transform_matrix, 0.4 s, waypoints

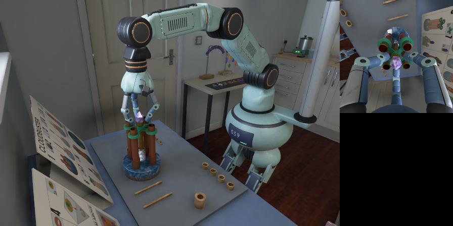R 622 -9 217, 0 0 -100, 71 -70 0, 36, tips 0 -26 147, 23 13 147, -23 13 147. Base. Camera 896 515 509, -54 -72 -43, -80 60 1
matrix: 0.703 0.711 0.001 0.622 0.711 -0.703 0.002 -0.009 0.002 -0.001 -1.000 0.217; gripper: 0.036; thumb: 0.000 -0.026 0.147; index: 0.023 0.013 0.147; middle: -0.023 0.013 0.147
base: 0.000 0.000 0.000

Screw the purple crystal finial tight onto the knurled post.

matrix: -0.086 0.996 0.000 0.622 0.996 0.086 0.002 -0.009 0.002 0.000 -1.000 0.217
